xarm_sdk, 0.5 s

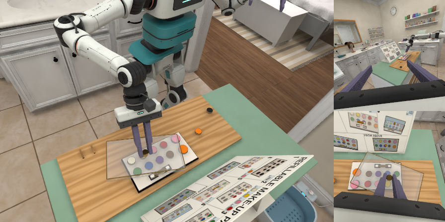R 518 -560 100, 42 -14 -90, -32 -95 0, 21. L 393 249 338, 49 -85 -19, -87 -49 -2, 128. Base. Camera 765 -779 706, -41 50 -76, 68 72 10
right.set_servo_cartesian([518.4, -560.0, 99.8, 180.0, -26.1, -18.7])
right.set_gripper_position(137)
left.set_servo_cartesian([393.0, 248.6, 338.1, -173.7, -79.1, -66.5])
left.set_gripper_position(850)
base.move(0.0, 0.0, 0.0)

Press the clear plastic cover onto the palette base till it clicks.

right.set_servo_cartesian([540.7, -513.2, 92.5, 179.8, -25.8, 0.9])
right.set_gripper_position(0)
left.set_servo_cartesian([392.8, 248.7, 338.2, -173.7, -79.2, -66.6])
